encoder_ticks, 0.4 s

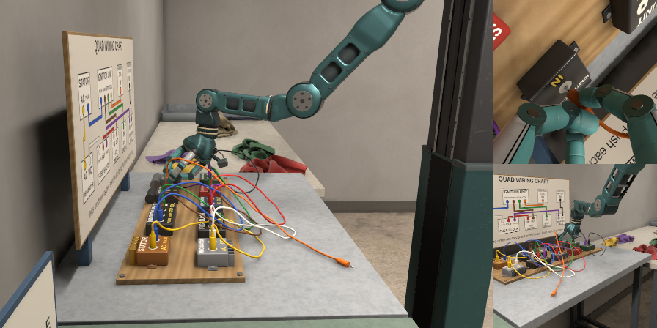R joints 22 33 61 6 -91 -46, 629 -124 950, 65 32 -69, 64 27 72, 11, tips 0 15 130, 12 7 151, -11 6 151. Torso joints 811. Base. Camera 551 1150 1310, -10 -97 -24, -100 9 3
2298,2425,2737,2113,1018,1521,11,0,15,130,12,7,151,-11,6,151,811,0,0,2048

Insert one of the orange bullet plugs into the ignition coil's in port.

2297,2429,2712,2113,1038,1519,0,0,15,130,-5,-2,140,6,-3,140,811,0,0,2048
